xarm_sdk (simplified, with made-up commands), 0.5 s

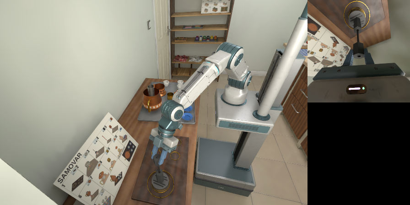R 438 624 245, 21 43 -88, -89 45 0, 31. Camera 304 965 827, 27 -75 -61, -96 -28 -8
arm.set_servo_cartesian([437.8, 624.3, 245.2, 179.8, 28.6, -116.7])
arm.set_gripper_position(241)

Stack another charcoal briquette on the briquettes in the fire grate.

arm.set_servo_cartesian([437.8, 623.9, 181.5, 179.8, 28.7, -116.7])
arm.set_gripper_position(3)
